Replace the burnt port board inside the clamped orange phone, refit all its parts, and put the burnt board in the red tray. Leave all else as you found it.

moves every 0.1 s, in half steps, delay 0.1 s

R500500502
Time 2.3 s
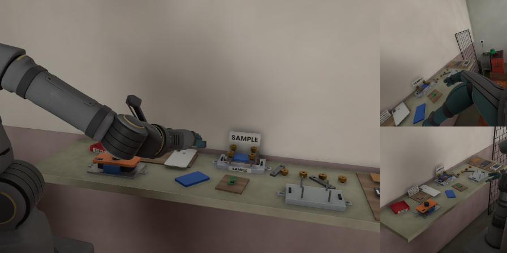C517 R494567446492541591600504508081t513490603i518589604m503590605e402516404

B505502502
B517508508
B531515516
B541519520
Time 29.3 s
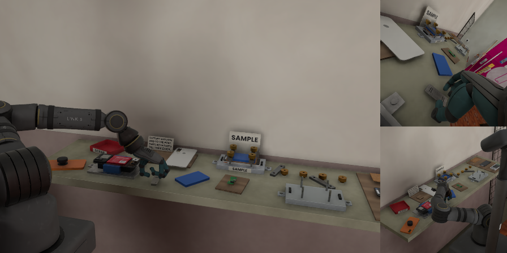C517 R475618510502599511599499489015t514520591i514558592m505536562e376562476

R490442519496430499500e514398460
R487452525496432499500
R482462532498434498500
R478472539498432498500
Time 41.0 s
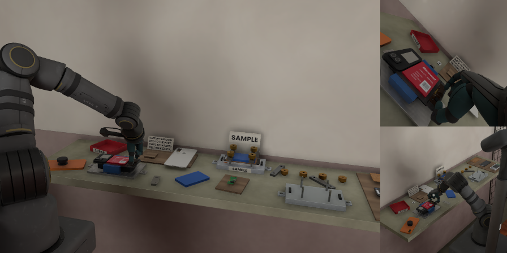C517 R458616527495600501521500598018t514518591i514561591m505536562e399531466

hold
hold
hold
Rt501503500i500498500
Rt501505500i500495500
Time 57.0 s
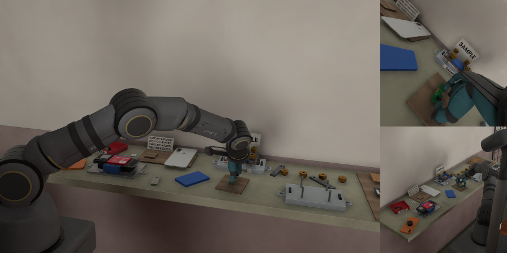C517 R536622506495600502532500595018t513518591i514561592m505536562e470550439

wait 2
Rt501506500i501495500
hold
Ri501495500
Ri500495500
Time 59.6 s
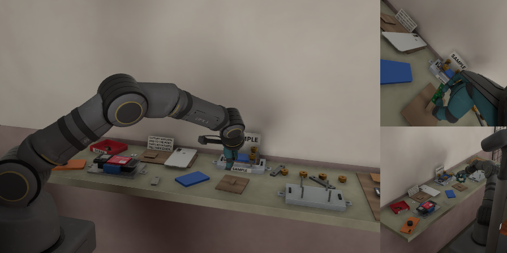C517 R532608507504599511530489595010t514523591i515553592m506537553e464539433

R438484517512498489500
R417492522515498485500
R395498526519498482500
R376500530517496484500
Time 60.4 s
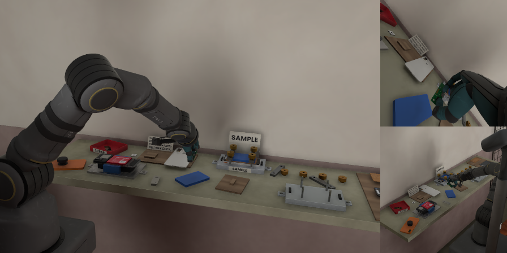C517 R496605517518595525524471593010t514523591i515553592m506537553e454528419

R360504542481494516500
R364504543476494521500
R374502541474496524500
R394500533478496521500
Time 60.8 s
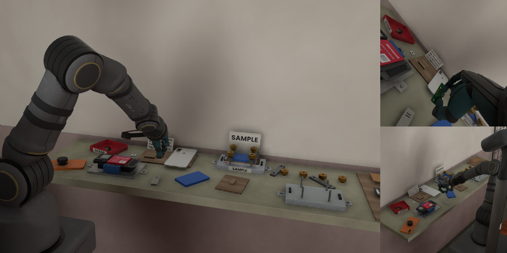C517 R473606523507599514523484596010t514523591i515553592m506537553e438520432

R416504526481498516500
R437516520486498513500
R452528514488498511500
R470536511490496510500
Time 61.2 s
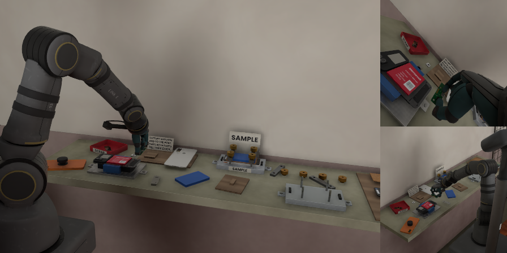C517 R462607526500600506523494597010t514523591i515553592m506537553e431518439

R483538508491496508500
R495528503495498505500
R498516502
hold
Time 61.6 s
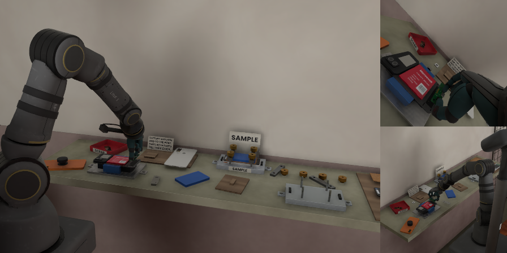C517 R458613527495600501522500598010t514523591i515553592m506537553e434520442

hold
hold
hold
hold
hold
R502500500
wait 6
R500506500500502502500
R498512500501504504500
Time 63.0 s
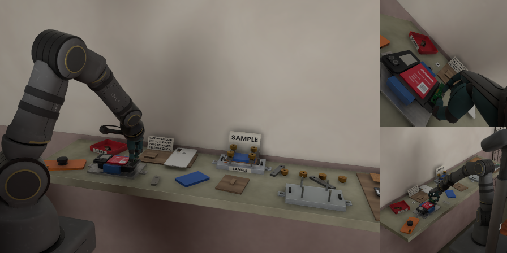C517 R458614527495600501522500598010t514523591i515553592m506537553e434520442

R498516500
R500514500503504503500
R500512502502502502500
R500510500
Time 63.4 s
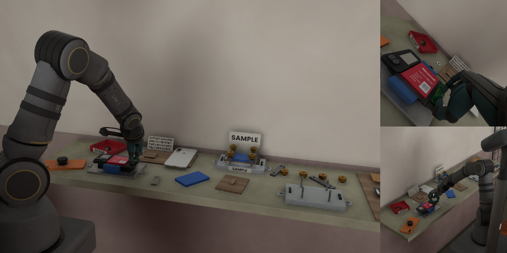C517 R458616527493600503524499597010t514523591i515553592m506537553e436521443

hold
hold
hold
Rt500503499i500496498
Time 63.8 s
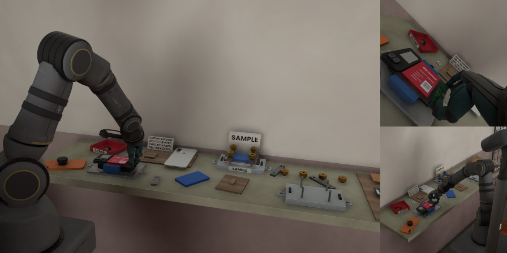C517 R458617527493600503524499597010t514523591i515553592m506537553e436521443

Rt500501499i500498499
Rt500499500i500501500
R502500502t500498500
Rt500497500i500502500
Rt499495500i499506500m500499502
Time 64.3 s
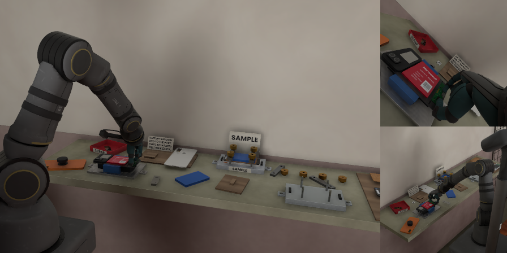C517 R458617527493600503524499597012t514521591i515554592m506537553e437521443

Ri499506500m500500505
Rt499498500m500499506
Rm500500505
Rt500501500m500500504
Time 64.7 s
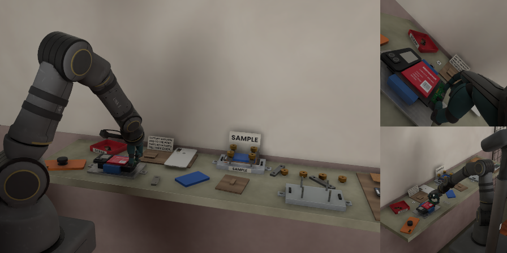C517 R458617527493600503524499597018t513517591i514560592m506536559e437521443

Rm500500503
Ri500500499
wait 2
R500484502t501502500i500498500
R499470504t500503499i500497499
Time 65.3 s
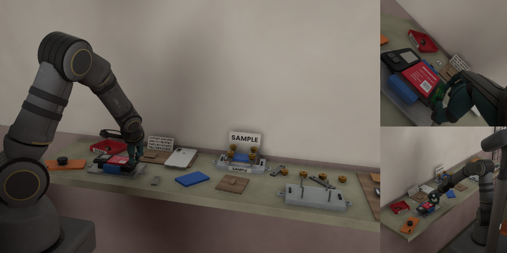C517 R458617527493600503524499597018t513518591i514560591m506536562e436521443

R499458513t500502500i500499500
R497458523t500503499i500498499
R496466538t501500500i500500501
R494474550498500500500t500499500
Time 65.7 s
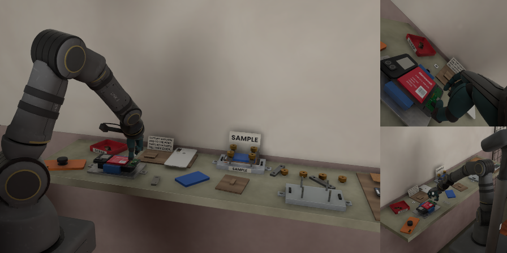C517 R458611529493600503524499597013t514521590i514558591m506536562e433520443

R493484565
R492490579
R490496596500502502500
R488500607
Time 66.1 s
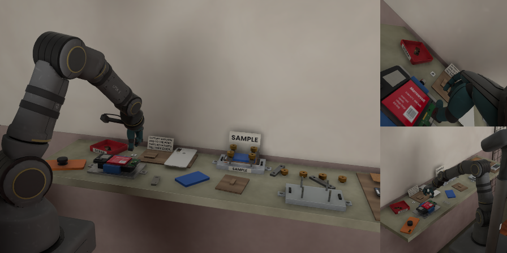C517 R456608542493600502524500597015t514520590i514558592m506536562e433523451

R488504599
R491508584
R493516563
R494524550
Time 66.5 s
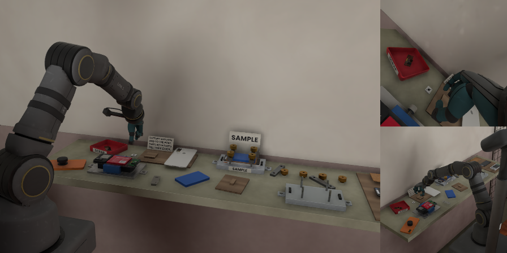C517 R454609557492600502525500597015t514520590i514558592m506536562e433529462

R496536538
R498544529500502502500
R500548518
R500546510
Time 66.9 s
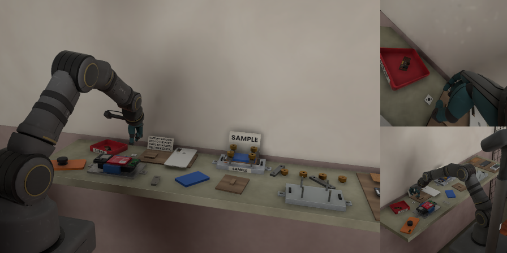C517 R454614562492600502525500597015t514520590i514558592m506536562e434534468

R501532504
R500516502
hold
hold
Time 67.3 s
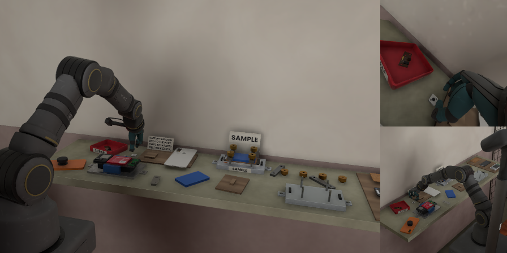C517 R454620563491600502526500597015t514520590i514558592m506536562e435536470

R500500500
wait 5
R496512499500504500500
R491524498500506500500
R489532498500506500500
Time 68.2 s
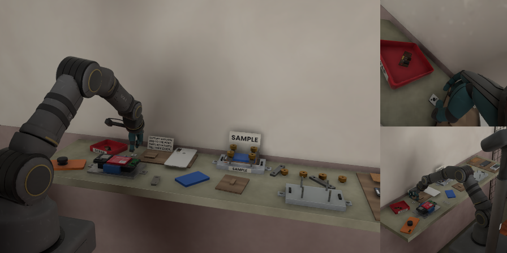C517 R453621563491600502526500596015t514520590i514558592m506536562e434537470

R494526499
R498520500
R500512500
R502508500
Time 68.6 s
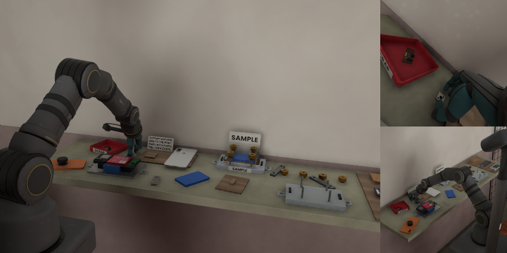C517 R452625563492600502528500596015t514520590i514558592m506536562e434538472

hold
hold
hold
Rt500503500i500497500
Rt501505500i501495500
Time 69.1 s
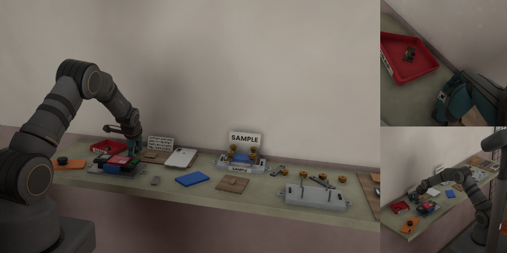C517 R452626563492600502528500596014t514520590i514558592m506536562e434538472

Ri501495500
Ri501495500
Rt500502500i500495500
Ri500497500
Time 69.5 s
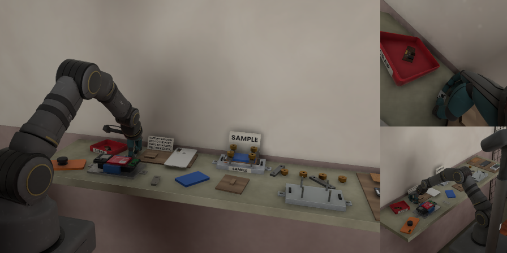C517 R452626563492600502528500596007t515525591i515552592m506536562e434538472

Rt500500499i500499499
Rt500502498i500497498m500500498
Rm500500497
Rt501504499i501496499
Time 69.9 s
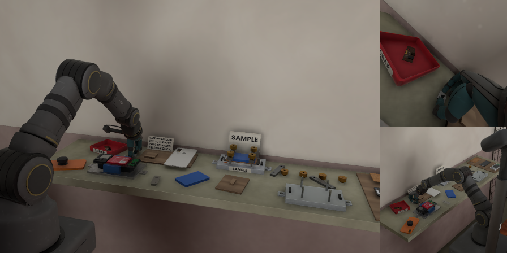C517 R452626563492600502528500596007t514525590i515552592m506536560e434538472

R500500500i501495498m500500497
hold
Rt500504499m500500497
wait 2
R500492500m500500498
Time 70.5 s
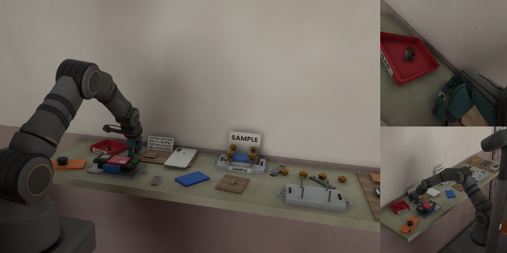C517 R452626563492600502528500596007t515525590i515551592m506536556e434538472

R500480498
R502460498
R503442493t500504498m500501499
R504434489
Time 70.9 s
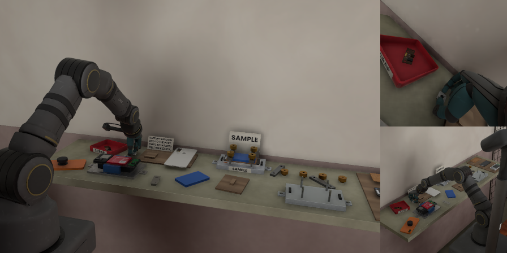C517 R452621563492600502528500596007t515524591i515551592m506537554e433536470

R504436481500498500500
R505446474
R507456468
R510468459
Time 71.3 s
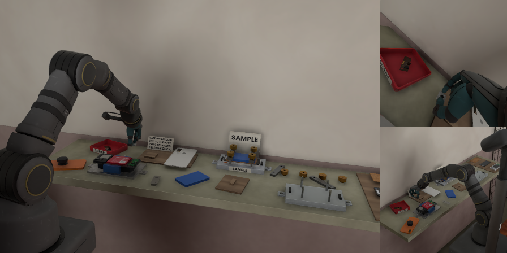C517 R453611559492600502528500596007t515525591i515551592m506537554e432530464

R510476451
R513486434500498500500
R516492419
R518500410
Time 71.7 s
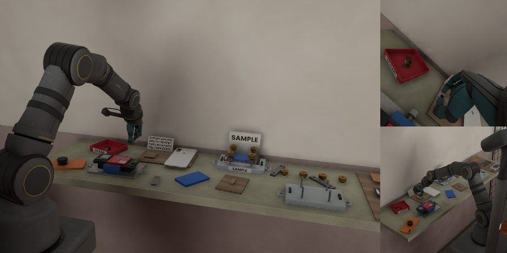C517 R455608549492600503527500596007t515525591i515551592m506537554e432525456

R518506410498498500500
R514514423
R511520438
R508528460
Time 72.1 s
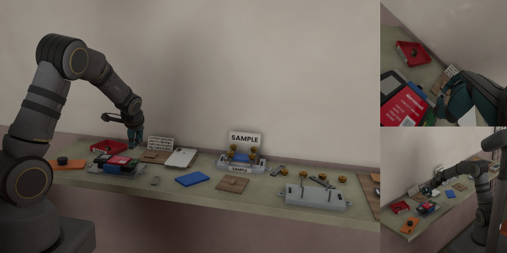C517 R457609537492600502526500596007t515525591i515551592m506537554e433521447

R506530478
R504524491
hold
hold
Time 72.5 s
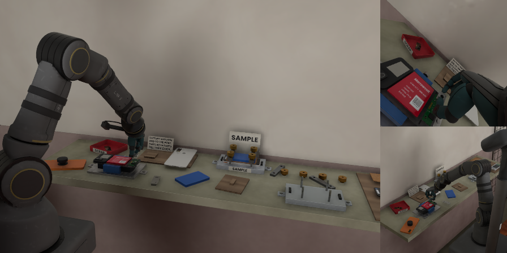C517 R458614533491600502526500596007t515525591i515551592m506537554e435522447

R500500500
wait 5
R500506500501500506500
R502510502502500510500
R502514502
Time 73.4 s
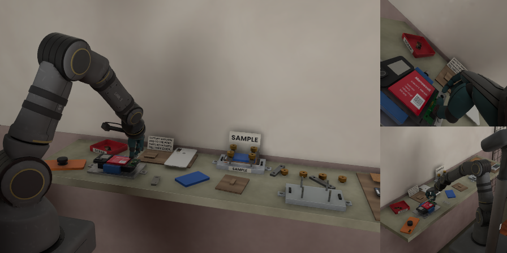C517 R458614533490599502526501596007t515525591i515551592m506537554e436522446

R502512502
R500510500
R500510500
hold
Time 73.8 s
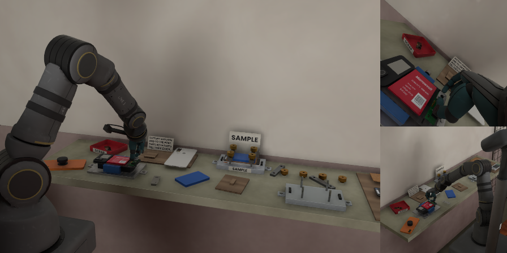C517 R458616533487599503526501596007t515525591i515551592m506537554e438523447

hold
hold
Rt500503499i500497499
Rt500501500i500499500
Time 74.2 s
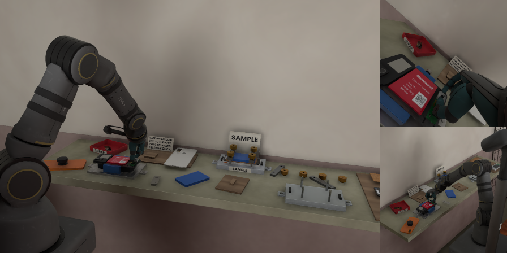C517 R458617533487599503526501596007t515525591i515551592m506537554e439523447

Rt500499500i500501500
Rt500498500
Rt500497500i500503500
Rt499495500i499507500m500499503
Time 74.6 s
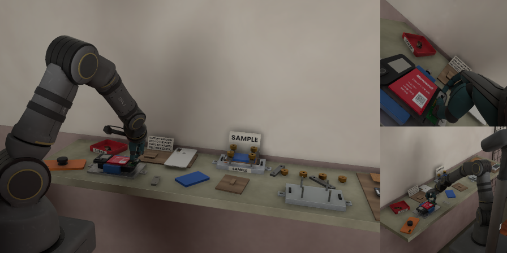C517 R458617533487599503526501596009t515523591i515552592m506537554e439523447

Rt499497500m500500505
Rm500500505
Rm500500505
Rm500500504
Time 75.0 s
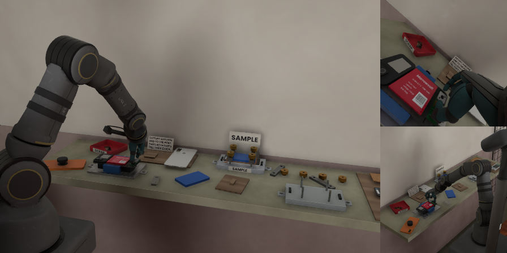C517 R458617533487599503526501596015t514520591i514558592m506537559e439523447

hold
hold
R502486498500510500500
R503472495500522498500
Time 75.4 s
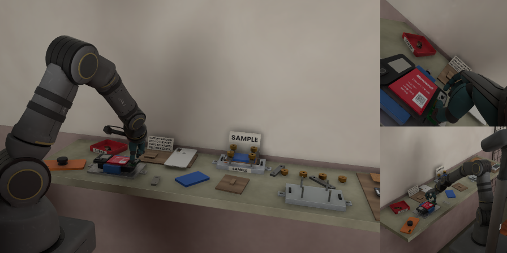C517 R458617533487599503527501596016t514520591i514559592m506537562e438523447

R506460489498540498500
R512458481497552497500
R522464469495564497500
R532472456497574497500
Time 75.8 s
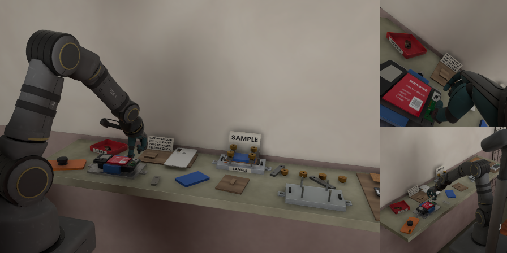C517 R460610529490599504555502583016t514520591i514559592m506537562e426519446

R540484447497584497500
R545490441499590496500
R548496439499592494500
R549500441501590494500
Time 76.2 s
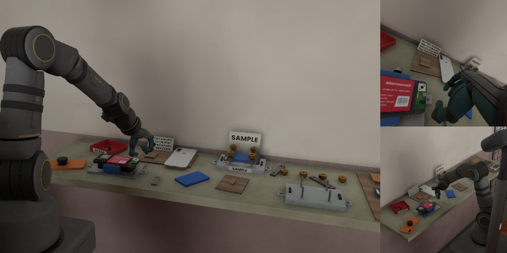C517 R466608521493599508585502552016t514520591i514559592m506537562e415518446

R546510445501584496500
R539520453502576498500
R531532461502572498500e479520547
R524540468502570500500
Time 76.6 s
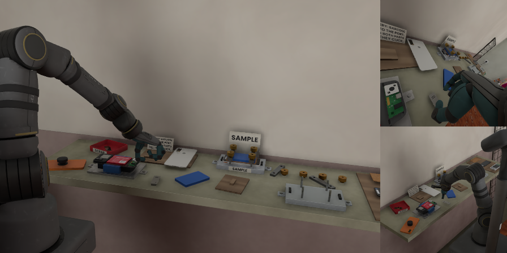C517 R473611513499599510600500509016t514520591i514559592m506537562e410519451

R516546478504566499500
R510548488504558501500
R503534495502538500500
R502518498500520500500
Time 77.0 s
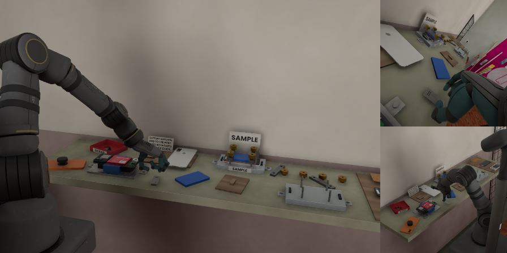C517 R475618510503599512596500474016t514520591i514559592m506537562e408525460

hold
hold
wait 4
R504508501500490500500
R509514502500482500500
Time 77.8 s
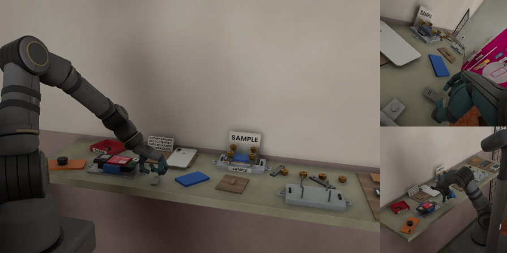C517 R475619510504599512596500473016t514520591i514559592m506537562e407525461

R511520502500478502500
R511520502500482502500
R507520503
R504520501500494500500
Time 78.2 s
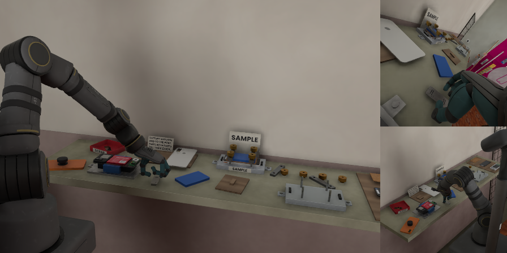C517 R477622510502599512599500484016t514520591i514559592m506537562e408526462

R500516500
R500512500
R500508500
hold
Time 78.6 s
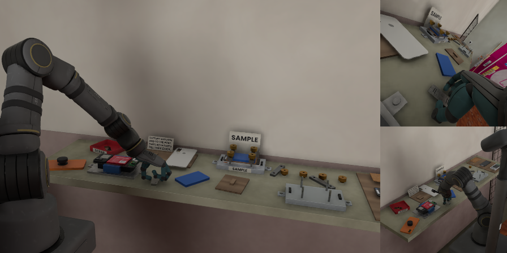C517 R477624510502599512599500485016t514520591i514559592m506537562e408527464

hold
hold
Rt501503500i501497500
Rt501505500i501495500
Ri501495500
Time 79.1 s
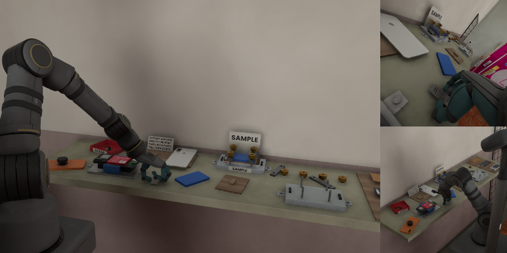C517 R477625510502599512599500485012t514522591i515556592m506537562e408527464

Ri500495500
Rt500498499i500499499
Rt500500498i500497498m500500499
Rt500503498i501496498m500500497
hold
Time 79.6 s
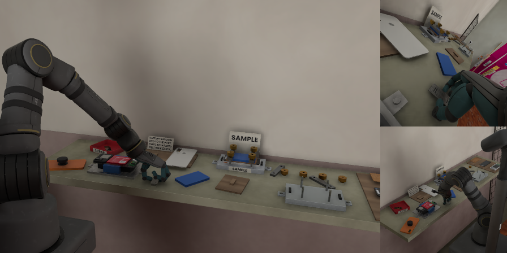C517 R477625510502599512599500485010t514522590i515553591m506537561e408527464

Rm500500497
Rm500500497
hold
Rm500500497
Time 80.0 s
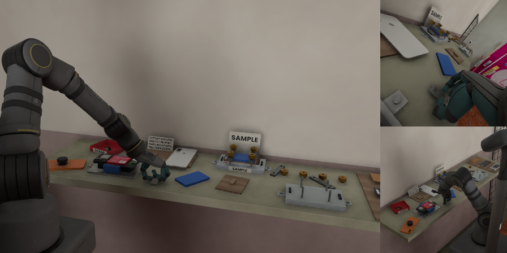C517 R477624510502599512599500485008t514524590i515553591m506537557e408527464

hold
R502496500
R502486500
R500470502500502500500
